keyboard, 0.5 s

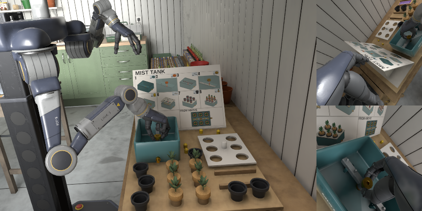R -35 492 913, 0 100 0, 92 0 39, 22, tips 15 28 124, 24 66 125, 7 65 125, -10 43 56, -22 42 51. L -167 198 1230, 0 100 0, -92 0 40, 96, tips 15 12 123, 21 -106 124, 4 -106 125, -13 -107 122, -28 -104 102. Base. Camera 560, -2 37 93, 100 6 0

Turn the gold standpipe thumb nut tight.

R> w1 e34 x15 thumb -1 -5 1 index 1 3 1 middle 0 3 1 L> w1
